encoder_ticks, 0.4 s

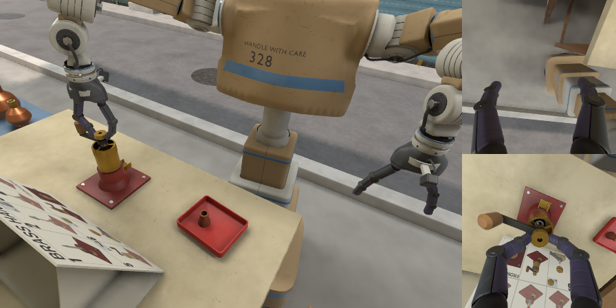R joints 120 45 -124 89 -77 20 33, 421 -392 982, 0 1 -100, -13 99 1, 23, tips 0 -19 145, 0 21 147. L joints -51 135 44 121 -62 14 -111, 338 330 955, 0 0 -100, 0 -100 0, 126, tips 0 75 146, 0 -74 147. Torso joints 510. Base. Camera 842 93 1368, -76 -23 -61, -33 94 6
3409,2557,636,3057,1171,2280,2421,23,0,-19,145,0,21,147,1469,3589,2549,3428,1343,2204,790,126,0,75,146,0,-74,147,510,0,0,2048

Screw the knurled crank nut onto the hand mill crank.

3413,2558,630,3065,1177,2279,3063,8,0,-4,140,0,-2,138,1469,3590,2549,3428,1343,2203,790,126,0,75,146,0,-74,147,510,0,0,2048
